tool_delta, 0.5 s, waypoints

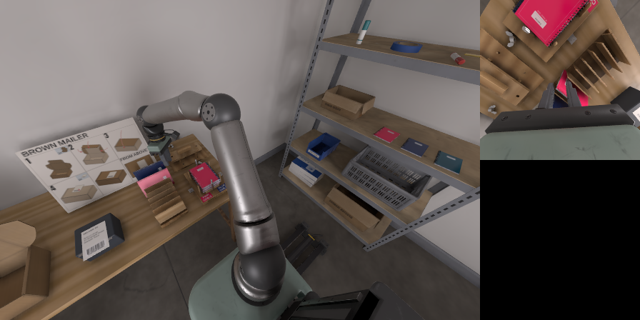R -339 546 515, 4 99 -12, -6 -12 -99, 23. Base. Camera 1490, 0 72 69, 100 0 0

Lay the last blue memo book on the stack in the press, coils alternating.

R394487493494507433500 B500500500
